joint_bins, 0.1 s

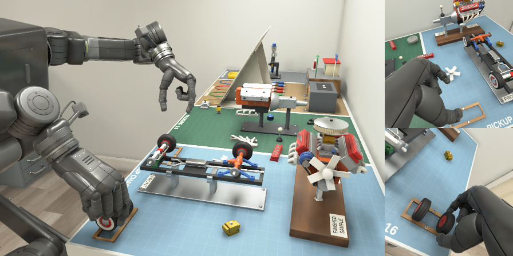R joints 124 56 -125 125 -127 59 -99, 493 -225 814, 0 0 -100, 100 0 0, 24, tips 15 20 124, 15 74 125, 6 43 73, -10 40 65, -21 39 59. L joints 84 55 -63 122 64 -67 77, 508 119 911, 0 -48 -88, -100 -1 0, 34, tips 15 -13 124, 15 -81 126, 6 -44 74, -10 -40 66, -22 -39 60. Torso joints 173. Base. Camera 790 -640 1181, -28 88 -38, 96 29 -2

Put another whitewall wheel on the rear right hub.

132 129 130 127 135 129 122 24 127 129 128 128 128 128 128 128 127 128 128 127 128 128 127 128 128 128 128 128 128 128 90 128 128 128 128 128 128 128 128 128 128 128 128 128 128 128 128 128 128 128
